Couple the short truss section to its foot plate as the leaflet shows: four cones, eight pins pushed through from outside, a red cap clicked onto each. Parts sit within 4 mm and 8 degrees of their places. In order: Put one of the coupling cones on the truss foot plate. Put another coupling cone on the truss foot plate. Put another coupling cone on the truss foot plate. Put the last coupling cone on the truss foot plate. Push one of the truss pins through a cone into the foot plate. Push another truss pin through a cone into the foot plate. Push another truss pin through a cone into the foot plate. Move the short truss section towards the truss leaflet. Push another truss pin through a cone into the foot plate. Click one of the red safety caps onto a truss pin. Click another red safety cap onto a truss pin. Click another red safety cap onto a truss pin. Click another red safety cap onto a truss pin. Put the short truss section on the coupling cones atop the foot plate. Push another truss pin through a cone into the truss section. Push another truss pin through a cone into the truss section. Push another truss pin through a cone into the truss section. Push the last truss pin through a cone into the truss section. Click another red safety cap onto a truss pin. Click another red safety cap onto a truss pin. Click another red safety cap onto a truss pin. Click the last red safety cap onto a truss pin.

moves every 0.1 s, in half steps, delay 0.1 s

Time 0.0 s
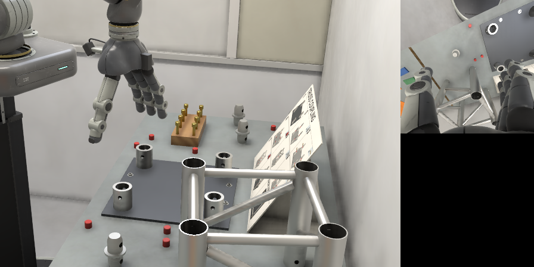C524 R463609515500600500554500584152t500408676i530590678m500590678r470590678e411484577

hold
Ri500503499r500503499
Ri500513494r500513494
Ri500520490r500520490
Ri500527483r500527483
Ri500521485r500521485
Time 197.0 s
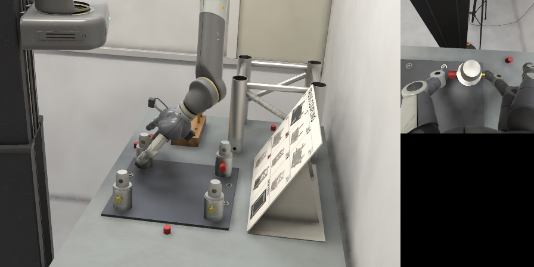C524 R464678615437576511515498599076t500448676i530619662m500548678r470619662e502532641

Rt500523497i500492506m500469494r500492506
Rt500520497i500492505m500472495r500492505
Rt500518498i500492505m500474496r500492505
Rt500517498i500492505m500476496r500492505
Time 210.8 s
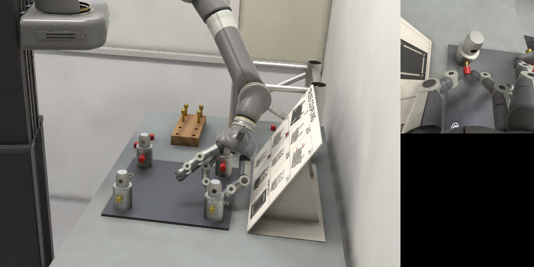C524 R517678562466573441406474523014t500480676i530607670m500517677r470607670e494558656

R498500495
hold
R500500500
hold
Rt500502499m500496498
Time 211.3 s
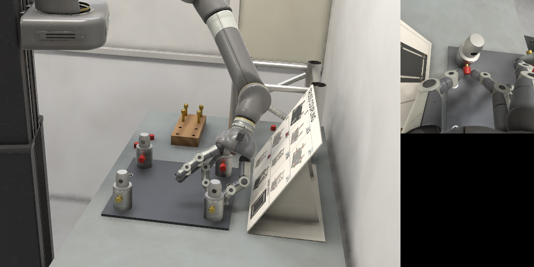C524 R517678561466573441406474523014t500480676i530607670m500517677r470607670e495558655

Rt500501500m500499500
Rt500499500m500501500
Rt500498500m500502500
Rt500496500m500503500
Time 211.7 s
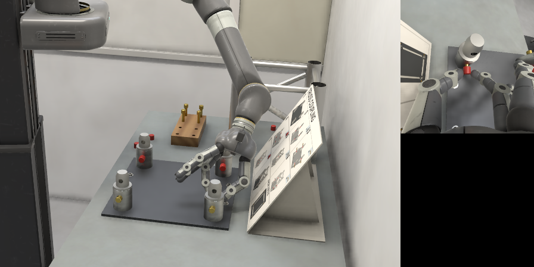C524 R517678561466573441406474523016t500479676i530607670m500518678r470607670e495558655

Rm500503500
Ri500505497r500505497
Ri500511492m500502500r500511492
Ri500513490r500513490
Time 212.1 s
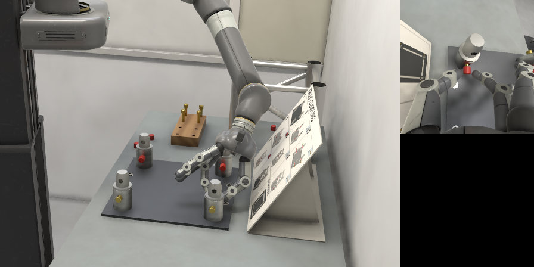C524 R517678561466573441406474523022t500475676i530610669m500521678r470609669e495558655

Ri500511491r500511491
Ri500508494r500508494
hold
Ri500502498r500502498
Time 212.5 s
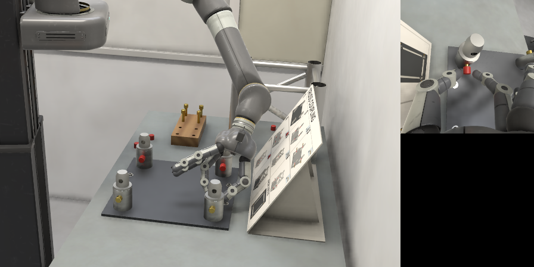C524 R517678561466573441406474523024t500475676i530624658m500522678r470624658e495558655

R499500502
R500500512i500501499
R501496523t500496499i500503497m500504500r500501499e494490511
R510480531t500488499i500503497m500513500e496476511
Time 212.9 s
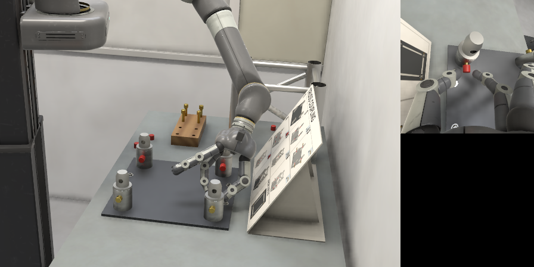C524 R517678562466573441406474523024t500475676i530621661m500522678r470624657e494558656

R522462530500502500500t500480500i500504496m500520500e496468511
R525456521499508497500t500475500i500503497m500525500
R521462507500516496500t500473500i500503497m500526500
R510478494501526494500
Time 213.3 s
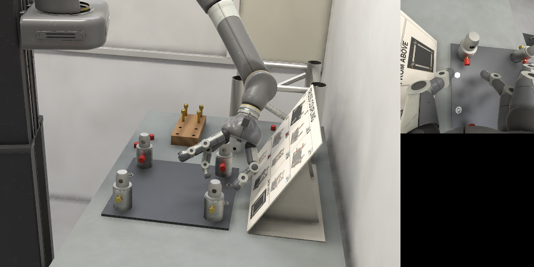C524 R521670568465574442407476527068t500454676i530620661m500545678r470625657e493552658

R504490484500534491500i500503497
R500496479500536488500i500503497
R499496481500536488500i500503497
R499496481500536488500i500503497
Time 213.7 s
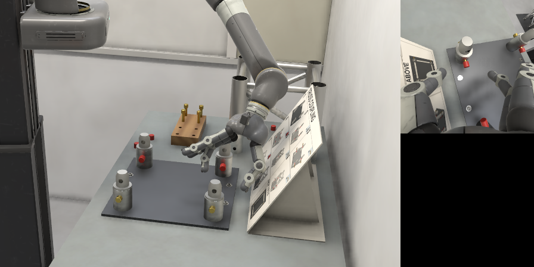C524 R522668565457577452415483549096t500439676i530618663m500559678r470625657e498549651

R499496481501536489500
R497496480501534489500
R497496480501534489500
R496496482500536488500
